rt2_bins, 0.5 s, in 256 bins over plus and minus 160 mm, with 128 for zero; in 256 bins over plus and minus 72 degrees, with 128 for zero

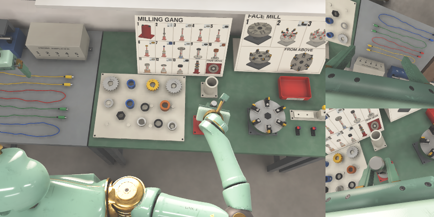R 388 -549 243, 61 -17 -77, -27 -96 0, 27. L 481 156 415, 0 0 -100, 0 100 0, 110. Base. Camera 11 -350 1301, 34 0 -94, -5 -100 -1

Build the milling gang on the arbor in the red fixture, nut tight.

0 128 127 128 128 128 115 255 128 128 128 128 128 128 0 128 128 128
